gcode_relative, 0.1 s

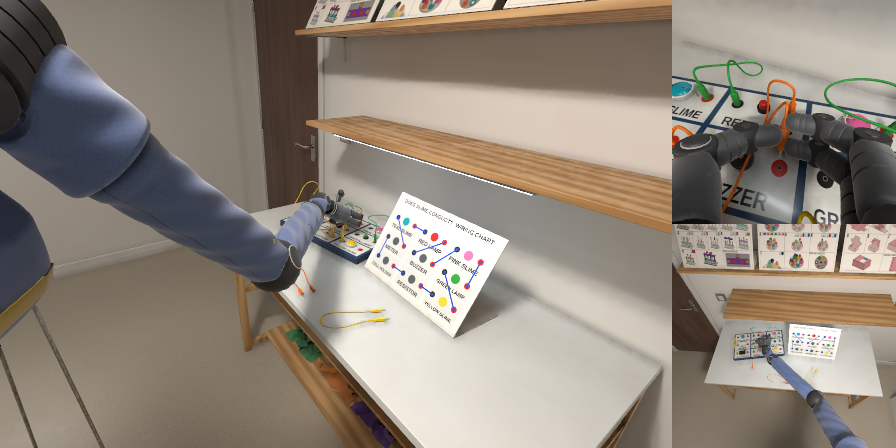R 1021 -752 73, 64 -53 -55, -64 -77 0, 2, tips 0 -14 159, 15 11 160, -15 11 160. Base. Camera -338 -566 691, 90 -8 -42, -8 -100 1

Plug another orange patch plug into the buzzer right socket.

G91 G1 X-0.9 Y0.4 Z-3.2 A0.0 B-0.2 C0.0 S0.0
